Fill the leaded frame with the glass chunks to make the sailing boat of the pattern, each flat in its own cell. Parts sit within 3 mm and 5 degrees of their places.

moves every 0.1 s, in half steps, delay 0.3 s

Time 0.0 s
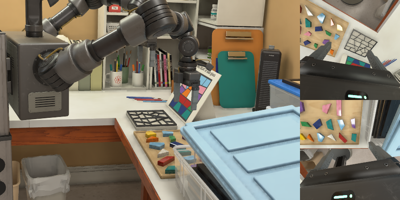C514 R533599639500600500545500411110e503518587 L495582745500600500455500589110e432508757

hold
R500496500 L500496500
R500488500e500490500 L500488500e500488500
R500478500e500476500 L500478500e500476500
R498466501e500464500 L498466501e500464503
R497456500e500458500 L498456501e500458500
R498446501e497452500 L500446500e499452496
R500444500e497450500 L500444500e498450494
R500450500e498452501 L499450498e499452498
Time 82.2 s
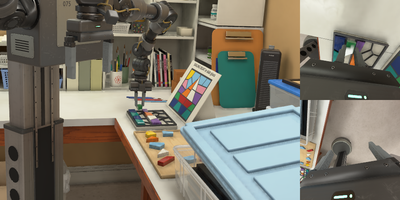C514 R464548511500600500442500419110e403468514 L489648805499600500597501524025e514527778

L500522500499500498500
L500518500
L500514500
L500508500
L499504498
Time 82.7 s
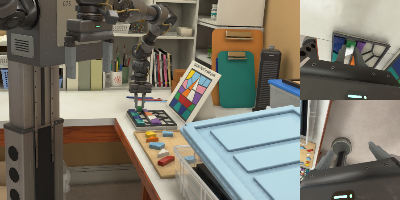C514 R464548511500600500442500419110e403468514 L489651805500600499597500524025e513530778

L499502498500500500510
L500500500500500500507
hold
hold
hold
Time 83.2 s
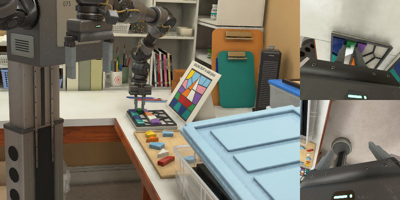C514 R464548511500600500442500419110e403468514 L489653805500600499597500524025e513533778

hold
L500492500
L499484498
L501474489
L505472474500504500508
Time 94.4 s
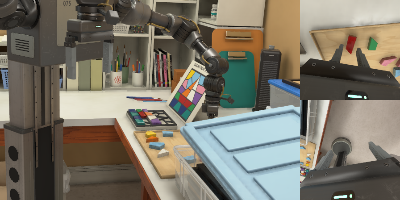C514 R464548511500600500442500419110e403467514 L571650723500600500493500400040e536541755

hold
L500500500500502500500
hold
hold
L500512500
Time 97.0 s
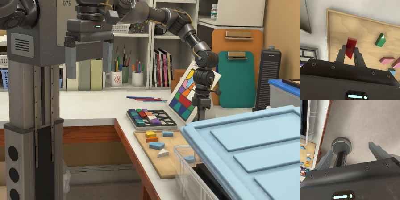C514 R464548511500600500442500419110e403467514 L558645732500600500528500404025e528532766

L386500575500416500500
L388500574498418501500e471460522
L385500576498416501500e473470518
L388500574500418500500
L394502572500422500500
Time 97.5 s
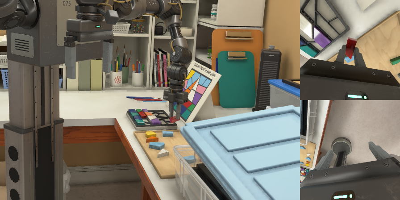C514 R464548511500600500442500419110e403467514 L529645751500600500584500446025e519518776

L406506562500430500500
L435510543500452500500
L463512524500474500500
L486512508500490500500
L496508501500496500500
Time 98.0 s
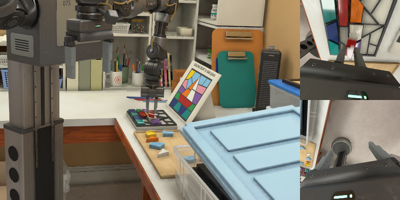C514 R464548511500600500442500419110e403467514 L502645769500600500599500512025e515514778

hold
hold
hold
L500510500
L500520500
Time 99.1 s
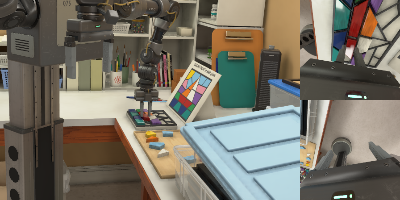C514 R464548511500600500442500419110e403467514 L498652772500600500597500524025e516522777

L500500500500500500507
hold
hold
hold
hold
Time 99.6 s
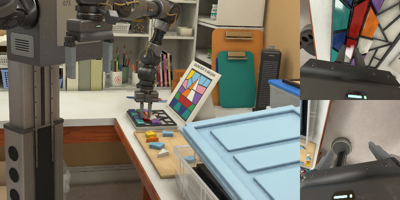C514 R464548511500600500442500419110e403467514 L498653772500600500597500524031e516523777

L500492500
L502484499
L507474492500504500500
L518472481500512500508
L547480459500530500500
L573492434500546500500
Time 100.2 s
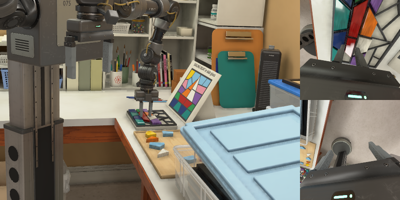C514 R464548511500600500442500419110e403467514 L498651772500600500597500524032e516521777

L595500414500558500500
L605502407501564502500
L610500403500568500500
L610500403500570500500
L607500403500568500500
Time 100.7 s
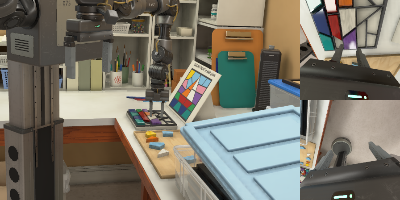C514 R464548511500600500442500419110e403467514 L516648755500600500599500484040e517518777

L608500401500568500500
L610500403500568500500
L610500403500568500500e556558434
L607500403502568499500e561550422
L607500403502568499500
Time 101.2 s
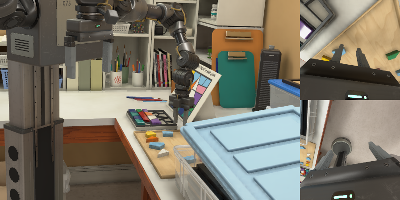C514 R464548511500600500442500419110e403467514 L541647733500600499576500435040e524528771

L600504410502562499500
L589510419500556500500
L562514442500540500500
L534516469502522499500
L513512490502510499500
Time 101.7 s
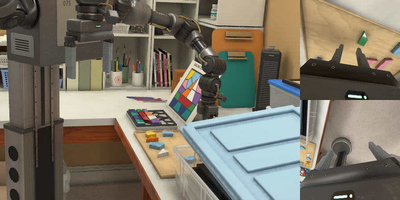C514 R464548511500600500442500419110e403467514 L567648709500600500529500404040e538541752

L503508498
L500502500499500498500
hold
hold
hold
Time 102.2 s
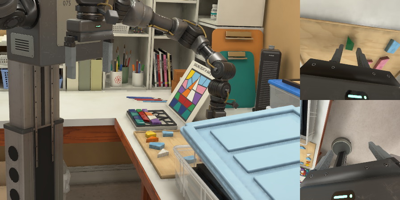C514 R464548511500600500442500419110e403467514 L574651703500600500514500401040e543545741

L498514501
L498526501
L498530501
L500524500
L501516502
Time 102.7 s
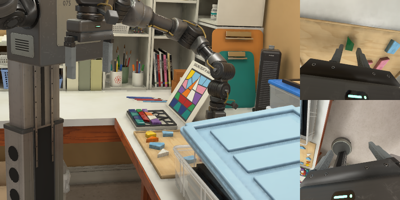C514 R464548511500600500442500419110e403467514 L574653703500600500514500401040e543546741

L500508500500500500460
hold
hold
hold
hold
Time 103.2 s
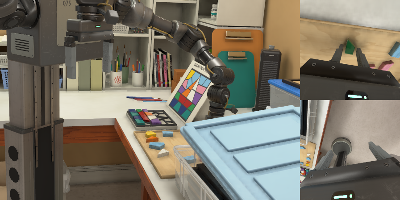C514 R464548511500600500442500419110e403467514 L574657703500600500514500401031e543549739

hold
L500498500
L500490500
L500478500
L498454501
L494438505500496500500
L476444518500484500500
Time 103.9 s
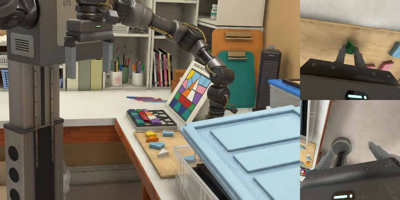C514 R464548511500600500442500419110e403467514 L574657703500600500514500401025e543549740

L453464534501470502500
L423484557501452502500
L405494573498436501500
L392500583498428501500
L386500585498426501500
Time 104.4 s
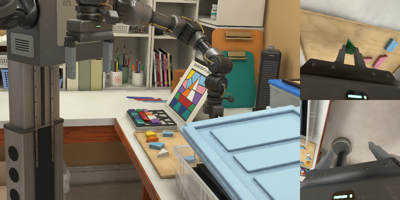C514 R464548511500600500442500419110e403467514 L569645706500600500524500403025e540542748

L385498584500426500500
L388498584500426500500
L388500584500426500500
L388500584498426501500
L388500584498426501500
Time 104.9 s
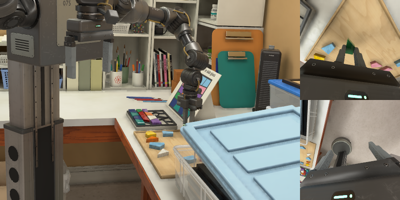C514 R464548511500600500442500419110e403467514 L543645726500600500575500433025e527531767

L389500583500428500500
L394502579500432500500
L408506571500440500500
L437510549500458500500
L465512527500476500500
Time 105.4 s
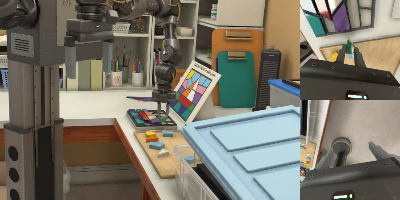C514 R464548511500600500442500419110e403467514 L515645747500600500600500492025e518518776

L487510510500490500500
L495508504
hold
hold
hold
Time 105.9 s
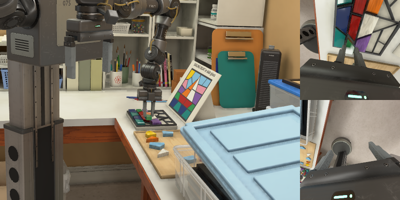C514 R464548511500600500442500419110e403467514 L501647758500600500597500524025e517518777

L499510498
L499520498
L500524500
L501518502499500498500
L500512500
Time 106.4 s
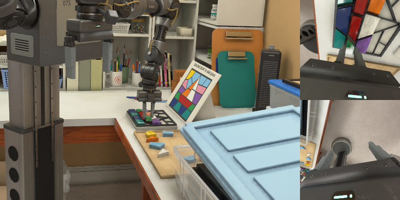C514 R464548511500600500442500419110e403467514 L501649758500600500597500524025e517519777

L500508500
L500504500
L500502500500500500510
L500500500500500500507
hold
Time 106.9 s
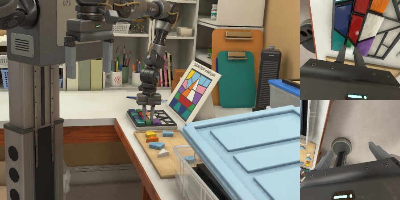C514 R464548511500600500442500419110e403467514 L501653758501600500597499524025e518524776

hold
hold
hold
hold
hold
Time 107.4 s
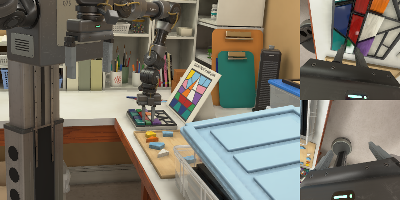C514 R464548511500600500442500419110e403467514 L501653758501600500597499524032e518524776

L500492500
L500484497
L507474492500504500500
L517472482500510500513
L540480457500522500500
L563492431500534500500
L581500412501544502500
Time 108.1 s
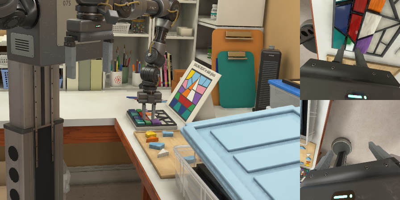C514 R464548511500600500442500419110e403467514 L502649757501600500597499523032e517521777

L590502403501548502500
L596500398500550500500
L596500398500550500500
L594500400502550499500
L593500398502552499500
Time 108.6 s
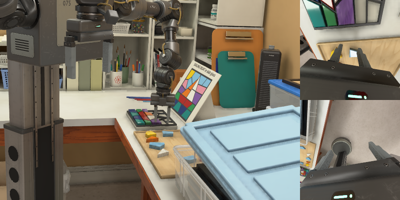C514 R464548511500600500442500419110e403467514 L522648735500600499599500485045e522526773

L593500398500552500500e553554431
L593500398501552502500e556552422
L594500400502550499500e554546416
L593500398502550499500
L595498397500550500500
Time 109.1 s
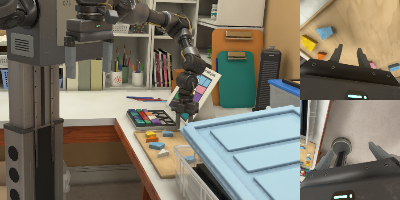C514 R464548511500600500442500419110e403467514 L543648712500600499585499447045e531538762

L591500399500550500500
L593500398502552499500
L591502399502552499500
L586504406500548500500
L578508417499542498500
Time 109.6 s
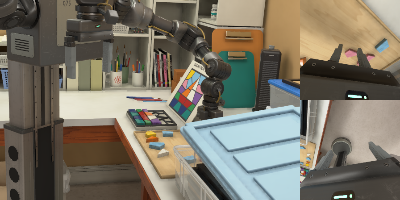C514 R464548511500600500442500419110e403467514 L567648687499600499554500416045e543548739

L556514442500530497500
L533516467500516497500
L513514490
L504508499
hold
